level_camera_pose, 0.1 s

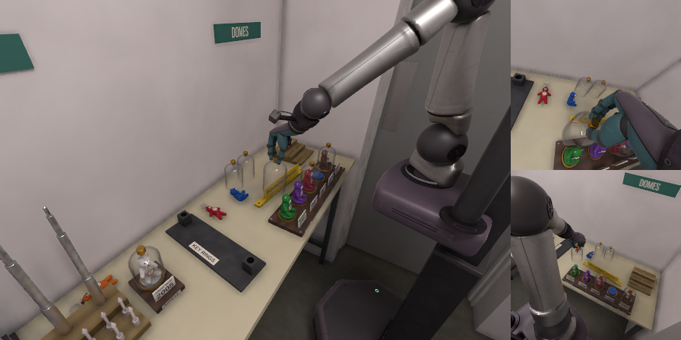R 66 396 696, -11 99 -6, -45 0 89, 16, tips 16 30 125, 24 60 126, 7 61 126, -10 41 61, -22 40 55. Base. Camera 1499, 0 54 84, 100 0 0
R516599424489599494455500589016t500500500i500500500m500500500r500500500l500500500 B500500500

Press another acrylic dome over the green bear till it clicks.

R527603421491599494455501589001t500506499i499496499m500498499
